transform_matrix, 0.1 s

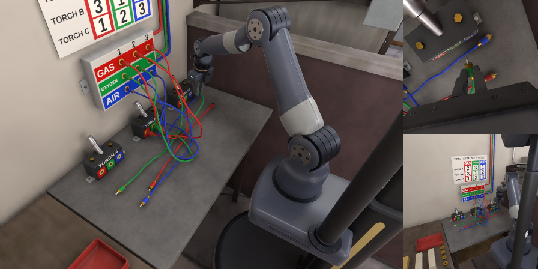R 587 -231 82, 14 -3 -99, -25 -97 0, 15. Base. Camera 88 620 748, 35 -63 -69, -86 -51 3
matrix: 0.959 -0.247 0.139 0.587 -0.244 -0.969 -0.034 -0.231 0.143 -0.002 -0.990 0.082; gripper: 0.015
base: 0.000 0.000 0.000

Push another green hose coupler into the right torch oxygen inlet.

matrix: 0.987 -0.060 0.151 0.596 -0.060 -0.998 -0.008 -0.227 0.151 -0.001 -0.989 0.057; gripper: 0.000
